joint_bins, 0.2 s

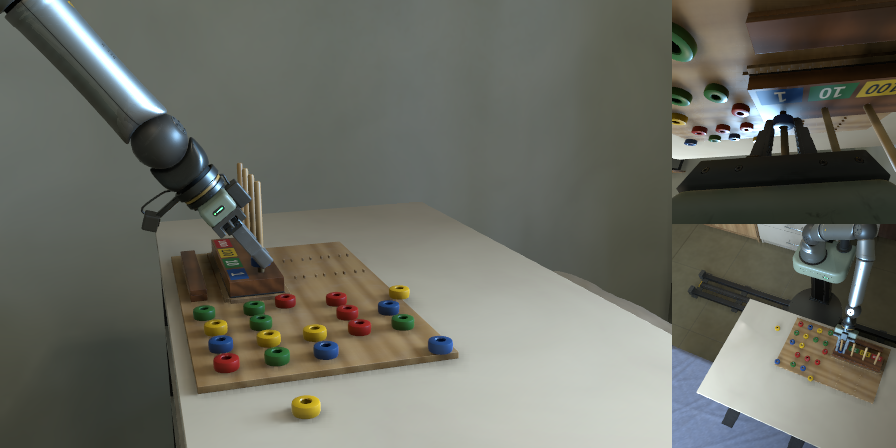R joints -73 50 -37 109 -26 4 79, 526 340 65, 60 -1 -80, 1 100 0, 28. Torso joints 518. Base. Camera 352 -701 371, 26 93 -24, 96 -27 -2

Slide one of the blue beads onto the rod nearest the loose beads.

127 133 127 127 130 125 129 97 128 128 128 128
